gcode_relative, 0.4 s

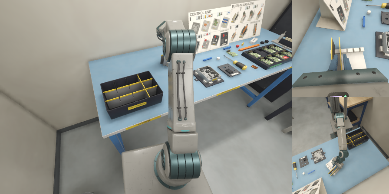R 740 -240 95, 27 -55 -79, -89 -45 1, 16. Camera -2 134 563, 61 -13 -78, -21 -98 0

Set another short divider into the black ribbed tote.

G91 G1 X-0.5 Y0.1 Z-20.6
